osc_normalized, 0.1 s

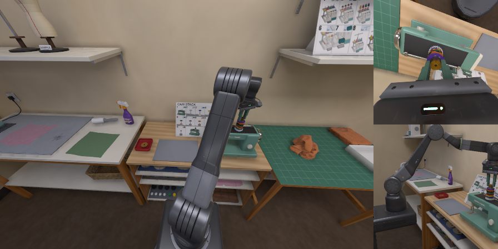R 613 -313 308, 0 0 -100, -38 92 0, 27. Base. Camera -82 5 776, 79 5 -61, 7 -100 0

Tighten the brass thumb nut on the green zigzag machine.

[-0.002, 0.002, -0.001, 0.000, 0.000, -0.249, 0.99, 0.000, 0.000, 0.000]
